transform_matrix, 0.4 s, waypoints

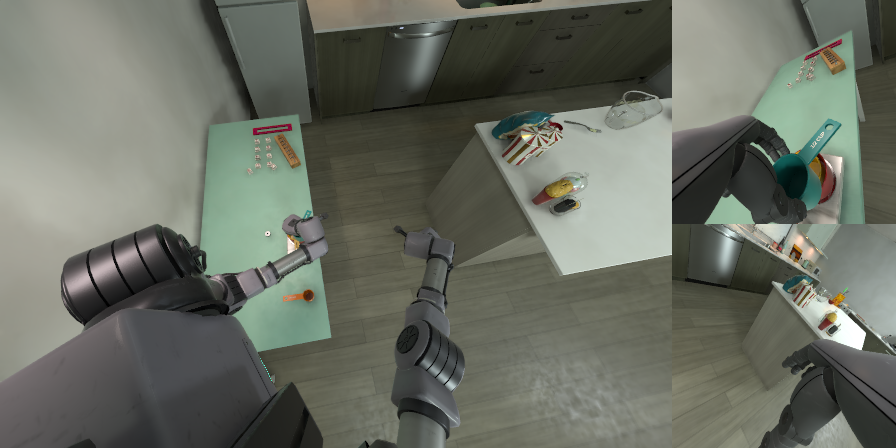R 617 89 208, 0 0 -100, 100 0 0, 96, tips 15 -12 123, 26 105 124, 5 106 125, -16 106 122, -40 102 103. L 280 430 154, -1 0 -100, 27 -96 0, 58, tips 15 -8 124, 24 -80 126, 5 -81 125, -12 -43 56, -28 -40 51. Base. Camera 195 48 1030, 24 33 -92, 81 -59 0
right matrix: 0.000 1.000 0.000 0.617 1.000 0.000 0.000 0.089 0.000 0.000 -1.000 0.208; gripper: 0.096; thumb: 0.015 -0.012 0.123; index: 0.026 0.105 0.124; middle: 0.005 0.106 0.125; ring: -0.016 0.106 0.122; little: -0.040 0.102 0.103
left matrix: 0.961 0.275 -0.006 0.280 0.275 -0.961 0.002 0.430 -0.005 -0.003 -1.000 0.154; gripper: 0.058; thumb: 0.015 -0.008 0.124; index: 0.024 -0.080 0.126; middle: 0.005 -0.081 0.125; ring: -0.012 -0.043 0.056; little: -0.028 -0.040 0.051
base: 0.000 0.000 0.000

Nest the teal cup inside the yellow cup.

right matrix: 0.000 1.000 0.000 0.617 1.000 0.000 0.000 0.089 0.000 0.000 -1.000 0.207
left matrix: 0.999 -0.047 -0.001 0.280 -0.047 -0.999 -0.002 0.432 -0.001 0.002 -1.000 0.156; gripper: 0.043; thumb: 0.016 -0.028 0.123; index: 0.023 -0.070 0.125; middle: 0.005 -0.071 0.123; little: -0.027 -0.040 0.051
